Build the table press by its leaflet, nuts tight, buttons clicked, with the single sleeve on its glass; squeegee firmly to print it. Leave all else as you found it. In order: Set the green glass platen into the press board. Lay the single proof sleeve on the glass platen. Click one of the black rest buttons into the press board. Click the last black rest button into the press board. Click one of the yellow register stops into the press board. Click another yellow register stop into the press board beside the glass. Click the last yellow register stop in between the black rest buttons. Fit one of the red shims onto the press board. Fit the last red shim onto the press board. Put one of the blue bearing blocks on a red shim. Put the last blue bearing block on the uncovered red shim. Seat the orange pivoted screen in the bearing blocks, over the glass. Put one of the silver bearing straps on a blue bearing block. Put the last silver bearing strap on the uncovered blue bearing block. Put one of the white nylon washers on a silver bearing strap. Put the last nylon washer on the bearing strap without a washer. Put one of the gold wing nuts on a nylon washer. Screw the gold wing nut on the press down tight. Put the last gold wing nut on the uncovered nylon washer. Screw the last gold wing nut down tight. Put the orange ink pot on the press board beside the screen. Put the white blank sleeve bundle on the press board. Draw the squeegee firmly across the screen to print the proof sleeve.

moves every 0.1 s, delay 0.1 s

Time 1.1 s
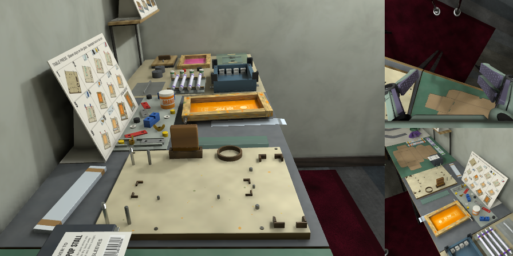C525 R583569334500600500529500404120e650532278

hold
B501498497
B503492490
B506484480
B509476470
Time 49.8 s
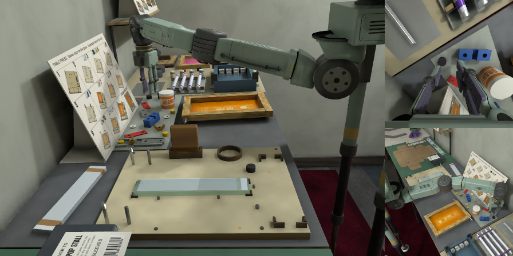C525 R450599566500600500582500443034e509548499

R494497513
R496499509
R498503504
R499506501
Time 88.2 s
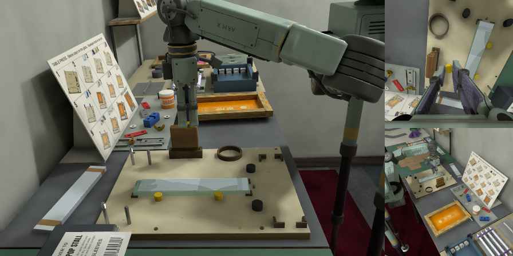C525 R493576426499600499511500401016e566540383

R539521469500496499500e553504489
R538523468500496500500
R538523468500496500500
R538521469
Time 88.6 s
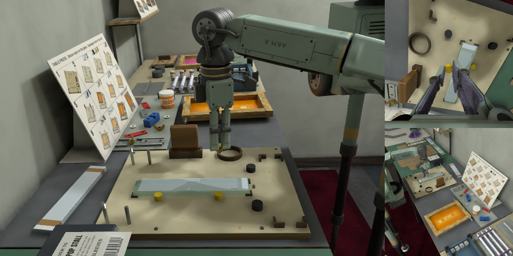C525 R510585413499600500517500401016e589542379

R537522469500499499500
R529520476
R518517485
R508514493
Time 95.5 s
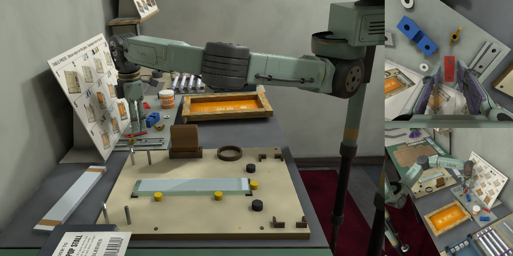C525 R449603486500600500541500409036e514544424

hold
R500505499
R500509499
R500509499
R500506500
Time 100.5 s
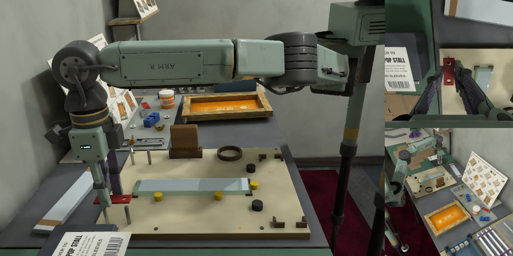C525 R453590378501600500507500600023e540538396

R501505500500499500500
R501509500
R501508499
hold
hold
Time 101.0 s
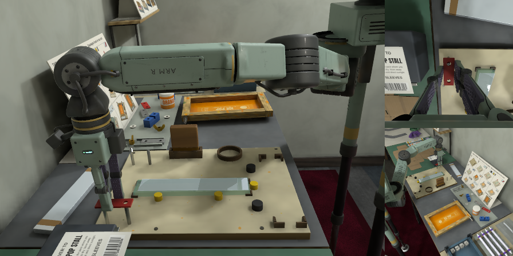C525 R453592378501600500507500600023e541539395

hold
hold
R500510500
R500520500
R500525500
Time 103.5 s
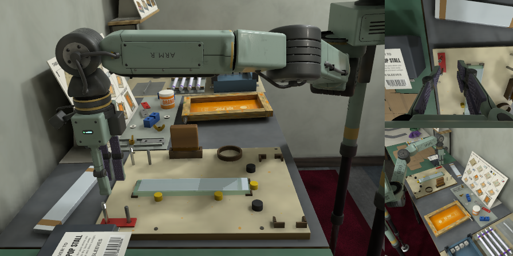C525 R453586384500600500511500599037e542535397

R500499555501512499500
R500500557501513499500e495500504
R500500555500513500500e493503504
R500500555500512500500
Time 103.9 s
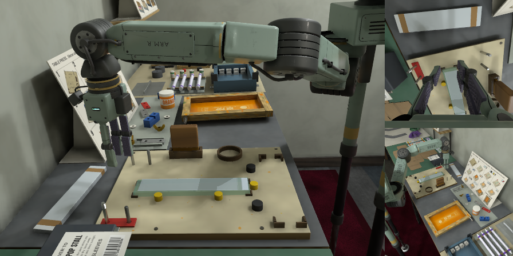C525 R452585410500600500532500595037e541533398

R500499554501512500500
R500499555501513500500
R500500550501512500500
R500501542500509499500
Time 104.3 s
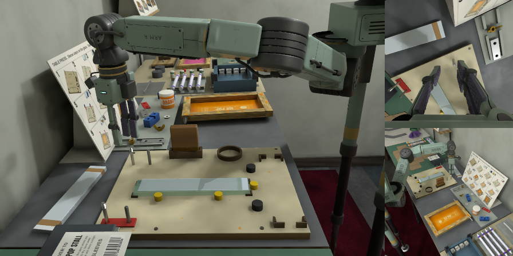C525 R451584434500600500549500587037e537532402

R501502539500508499500
R501503543501510500500
R500505549501512500500
R500507554500512500500
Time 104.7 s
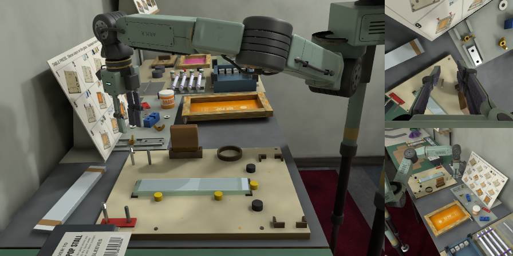C525 R451586452500600500561500580037e531532408

R500508554500512500500
R500507554501513500500
R500507555501513500500
R500508555500512501500
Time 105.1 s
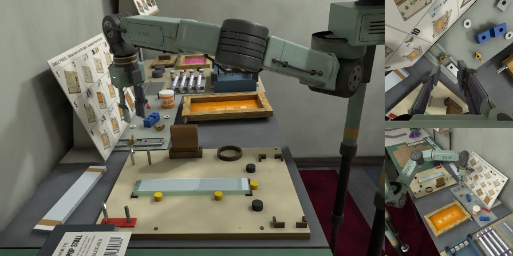C525 R451589475501600500575499567037e522534418

R500508555500512501500
R500507554500512500500
R500506553501512500500
R500507556501513500500
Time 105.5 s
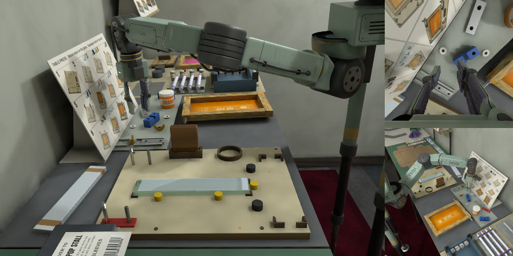C525 R450592499501600499585500552037e513536432

R500507552500512501500
R501507547500511501500
R500506543501508500500
R499505542501505500500
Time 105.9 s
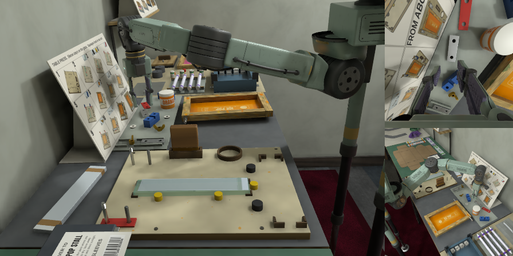C525 R450595520501600499593500537037e506539449

R498506543
R498506546500501501500
R498506542
R499504529
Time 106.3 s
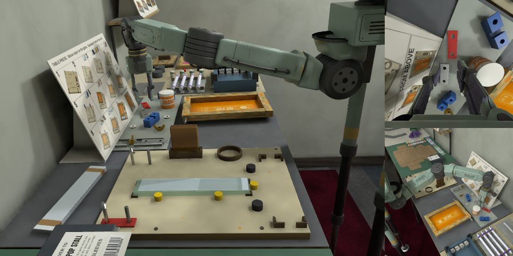C525 R448597539501600500594499534037e504543467

R499504517
R499506506
R500507501
R500506499
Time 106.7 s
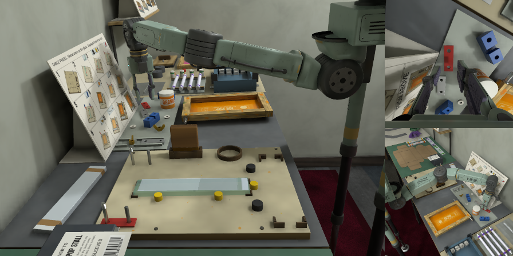C525 R448600546500600500594500534037e504545475

hold
R500501500
hold
hold
R499508500
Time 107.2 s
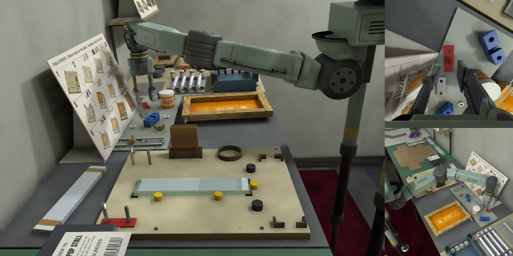C525 R448601545500600500594500534037e504545475

R499515500
R500516500
R500510500
R500505500
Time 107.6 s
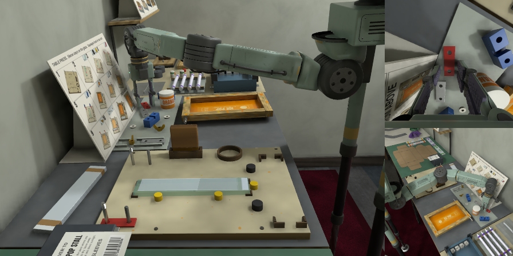C525 R448606546500600500594500534037e503548474

R500503500
hold
R500501500500500500477
hold
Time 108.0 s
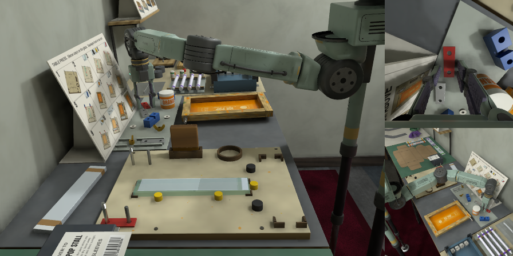C525 R448607546500600500594500534037e503548474

hold
hold
hold
hold
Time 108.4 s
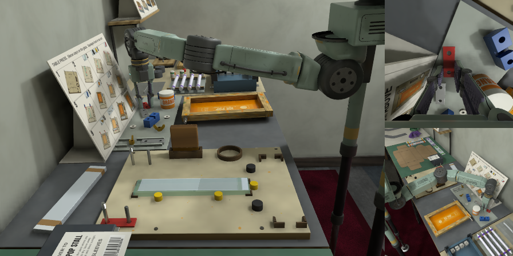C525 R448607546500600500594500534024e503548474

hold
hold
R501491499
R503476497500499500500
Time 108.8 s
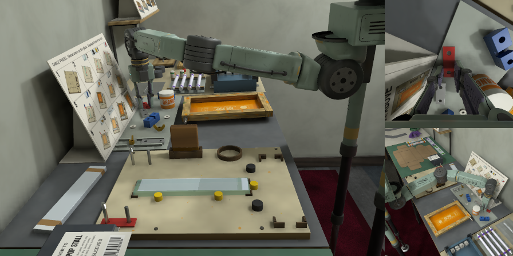C525 R448607545500600500594500534023e503548474

R506462491500497500500
R509455485500495500500
R509463477500493500500
R509478470500490499500
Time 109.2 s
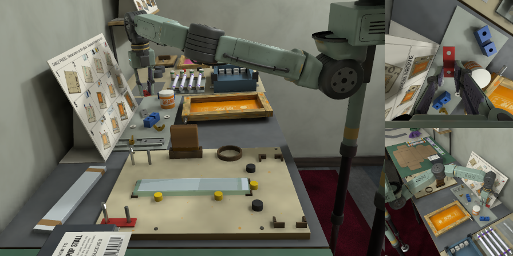C525 R451591541499600500592500539023e504541470

R507491463500488499500
R505497458500486499500
R503499454500484499500
R503500449500483499500
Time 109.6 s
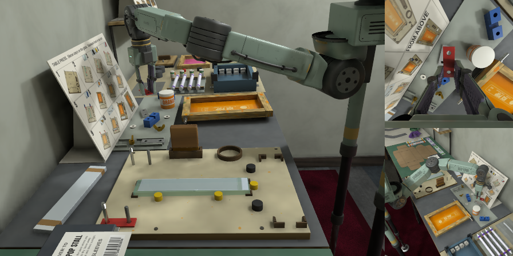C525 R454587527499600500585500553023e507535454

R504500446499482499500e512497454
R504500446499482499500e512503456
R503500447500482499500e515502458
R503500447500482499500e518499460
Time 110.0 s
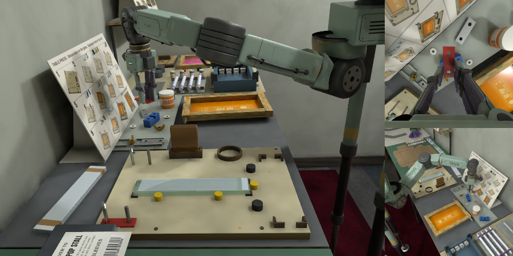C525 R456587505500600500568500573023e512534435

R504499445499481500500
R504500446499482500500
R504500447500482499500
R503500447500482499500
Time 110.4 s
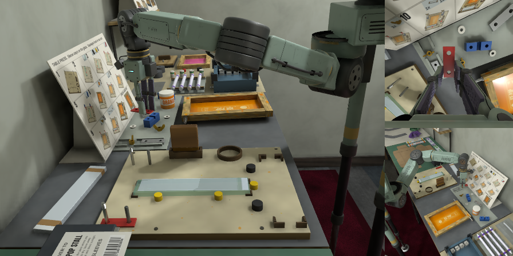C525 R458587479500600500543500590023e522533418

R503499446500482500500e523506469
R504499447500482500500e520513470
R504500450499484499500e520509475
R503500458499487499500
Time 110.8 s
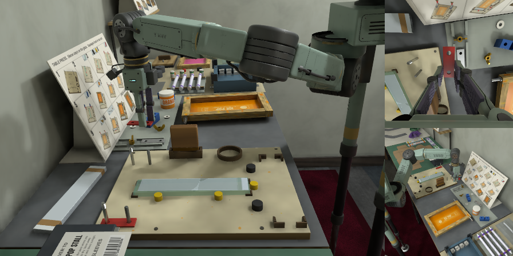C525 R461586456500600501517499599023e532535404

R502500463499492500500
R502501462
R503502465500499500500
R502502473
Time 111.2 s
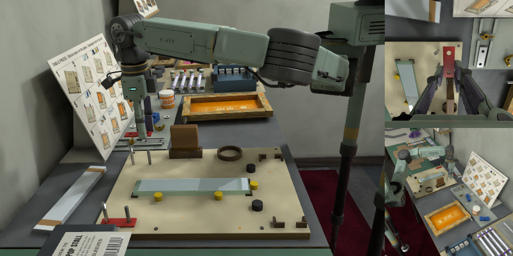C525 R462587439500600500507500600023e540536397

R501503484
R500506493
R500507499
R500505501
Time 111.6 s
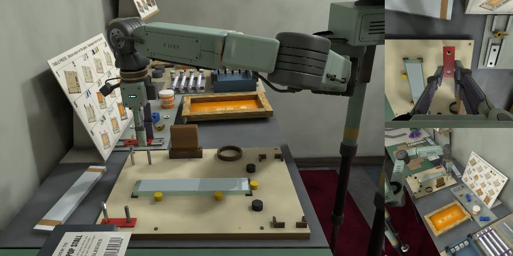C525 R463589433500600500507500600023e543538394

R500503501
hold
hold
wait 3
R500503499
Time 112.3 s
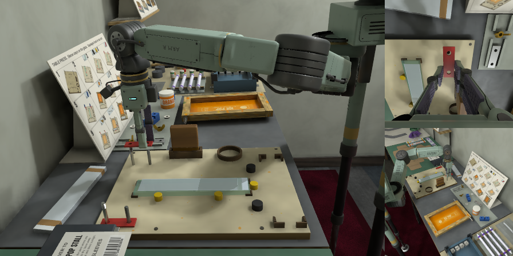C525 R463590434500600500507500600023e543538394

R500506498
R500507498
R500506499
hold
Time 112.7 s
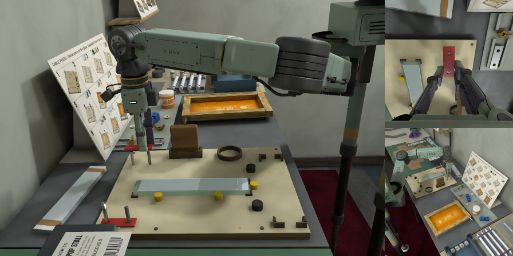C525 R463592433500600500507500600023e543539394

R500501500
hold
hold
R500510500
R500520500
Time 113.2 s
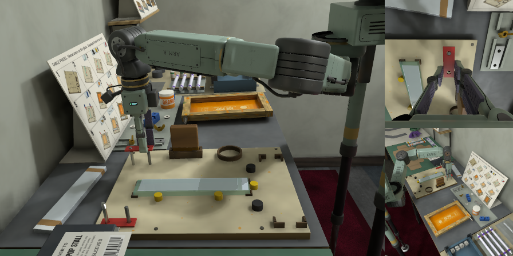C525 R463593433500600500507500600023e544540394

R500524500
R500521500
R500516500
R500510500
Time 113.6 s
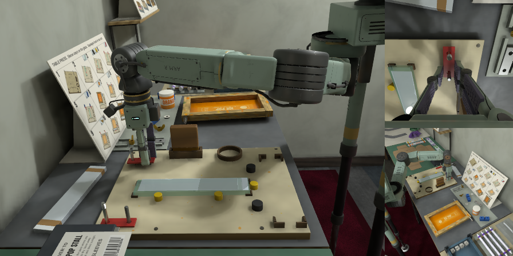C525 R463601433500600500507500600023e543544392

R500505500
R500502500
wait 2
R500501500500500500511
hold
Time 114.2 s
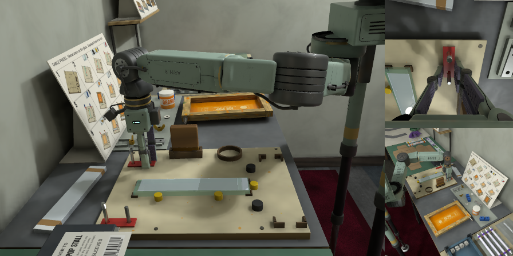C525 R463604433500600500507500600023e543545392

hold
hold
hold
hold
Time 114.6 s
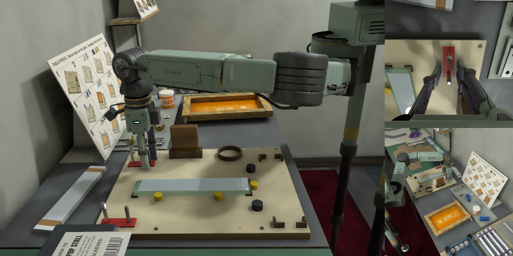C525 R463604433500600500507500600034e543545392

R500493500
R500478500
R500464500
R500458501
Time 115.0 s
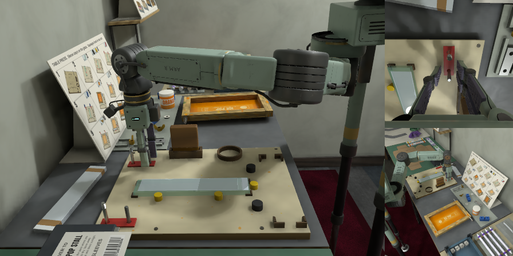C525 R463600433500600500507500600034e543543392

R500466512500493500503
R498481532500482500500
R498495548500474500500
R498503555500470500500e477493522
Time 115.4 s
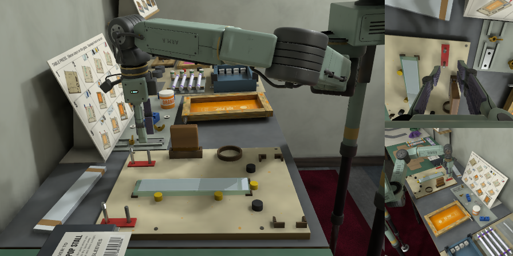C525 R462586439500600500495500600037e542535397

R498507555500469500500e473506521
R497509554500469500500e473507523
R497510556501468500500
R498508555501469500500
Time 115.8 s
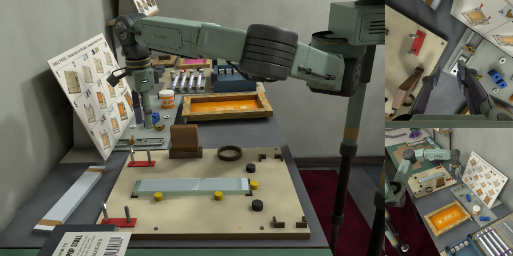C525 R461589463500600500452500588037e531535406

R498508556501468500500e474507530
R497509553500469500500e474511531
R497509552500473500500e478505534
R498508551500479501500
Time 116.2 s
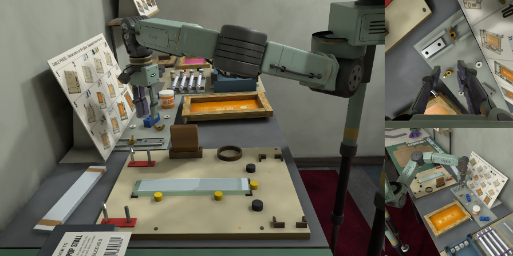C525 R459592486500600500418500557037e519536419

R499506542500487501500
R499504530
R499505516501499500500
R499507507
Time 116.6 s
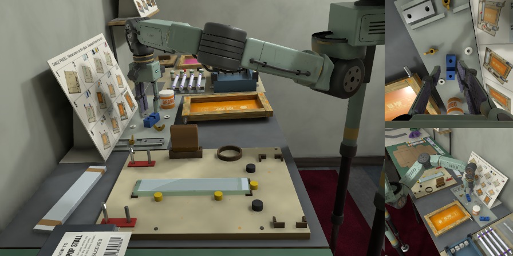C525 R458595504500600499408500538037e512536433

R500507501
R500506500
R500503499
hold
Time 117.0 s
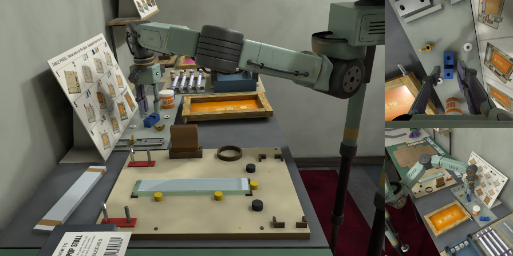C525 R458598506500600500408500538037e512538433

R500500500
hold
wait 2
R500507499
R500513499
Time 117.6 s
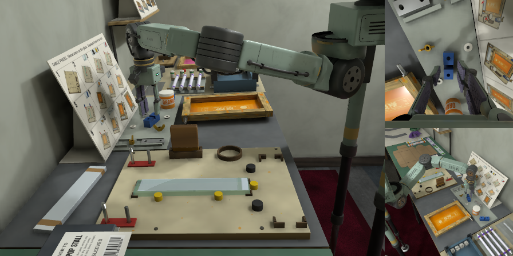C525 R458598506500600500408500538037e512538433

R500514500500501500500
R501509500
R501505500
hold
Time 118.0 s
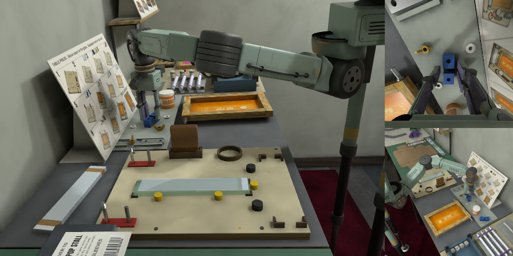C525 R458603506500600500408500539037e511540433

hold
R500500500500500500477
hold
hold
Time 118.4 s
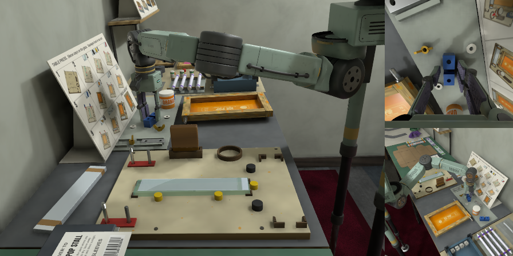C525 R458604506500600500408500539037e511540432

hold
hold
hold
hold
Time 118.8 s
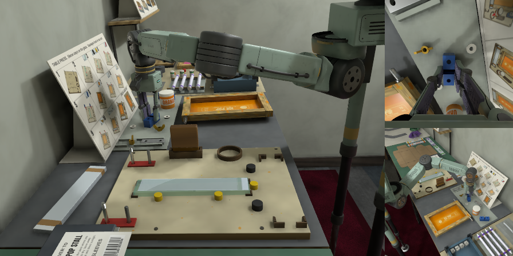C525 R458604506500600500408500539024e511540432

hold
R500498499
R499487492500502500500
R499476484500505500500
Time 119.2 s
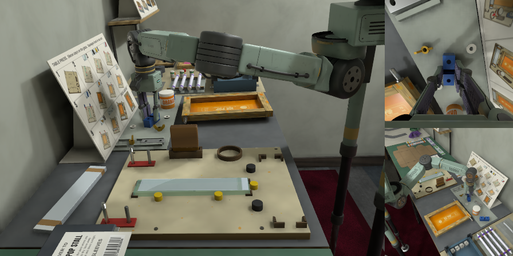C525 R458603505500600500408500539023e511540432

R499475477500507500500
R499482472500509500500
R498486462500512500500
R498487453500515499500
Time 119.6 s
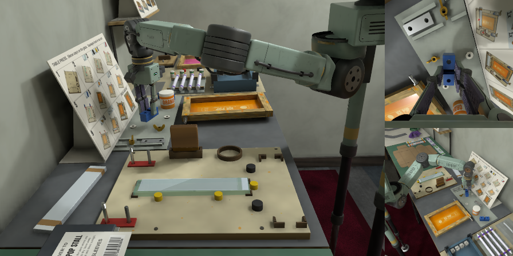C525 R457594496499600500412499548023e515537426

R497487449500516499500
R497487448499517500500
R497487448499517500500
R497487447499517500500
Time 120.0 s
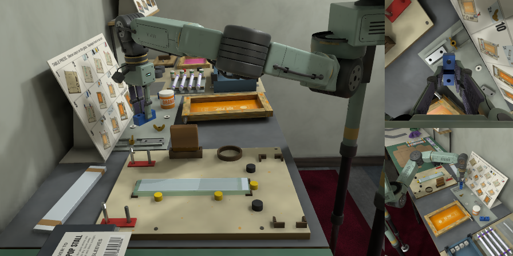C525 R457589476500600501426499567023e523536414

R497487448500516500500
R497488447500517500500
R497490446500517500500e516506480
R498493446499517500500e514507483
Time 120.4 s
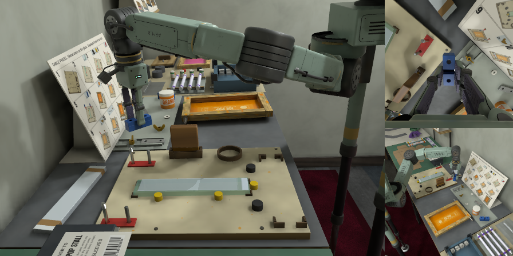C525 R456584456500600501442499582023e532537404

R498496447499517500500
R497499447499517500500
R497500445500518500500
R497502445500518500500
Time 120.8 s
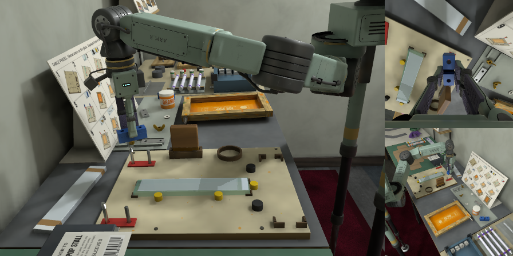C525 R456581433500600501465499594023e538540397

R497502446499518500500
R497503447499517500500
R497503446499516500500
R497503446499514501500
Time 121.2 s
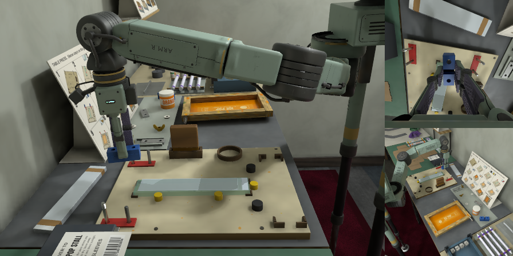C525 R455582406501600501493499600023e542542394

R498503448499509501500
R498503453
R498502465
R498502477
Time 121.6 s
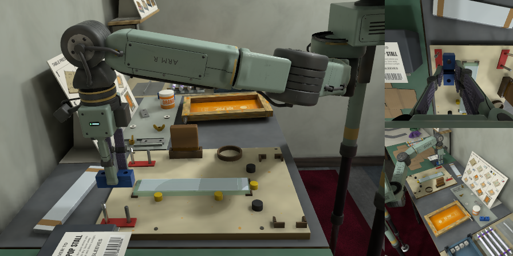C525 R455583384500600501507499600023e542544393

R498504490
R499507498500500500500
R500506501
R500504500
